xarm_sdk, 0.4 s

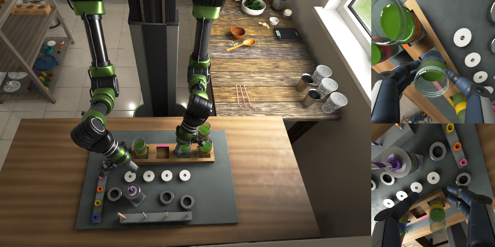R 615 -98 1014, 0 1 -100, -42 -91 -1, 55, tips 0 -36 145, 12 36 147, -12 36 146. L 512 137 965, 0 0 -100, 78 -63 0, 47, tips 0 31 144, 12 -33 146, -12 -33 146. Base. Camera 890 77 1808, -50 7 -86, 4 100 6
right.set_servo_cartesian([615.4, -98.1, 1014.2, -179.6, 0.0, -25.0])
right.set_gripper_position(370)
right.move_thumb(0.0, -36.5, 145.5)
right.move_index(11.5, 35.6, 146.6)
right.move_middle(-11.5, 35.6, 146.5)
left.set_servo_cartesian([512.3, 137.1, 965.2, 179.9, 0.1, 51.2])
left.set_gripper_position(317)
left.move_thumb(0.0, 31.4, 144.4)
left.move_index(11.5, -32.8, 146.4)
left.move_middle(-11.5, -32.5, 146.3)
base.move(0.0, 0.0, 0.0)

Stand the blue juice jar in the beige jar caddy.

right.set_servo_cartesian([615.5, -98.1, 1014.1, -179.6, 0.0, -25.0])
right.set_gripper_position(369)
right.move_thumb(0.0, -36.2, 145.8)
right.move_index(11.5, 35.3, 146.5)
right.move_middle(-11.5, 35.3, 146.4)
left.set_servo_cartesian([511.8, 138.3, 974.6, 179.9, 0.1, 51.2])
left.set_gripper_position(342)
left.move_thumb(0.0, 34.3, 144.8)
left.move_index(11.5, -35.1, 146.5)
left.move_middle(-11.5, -34.9, 146.4)
base.move(-0.2, 0.0, 0.0)
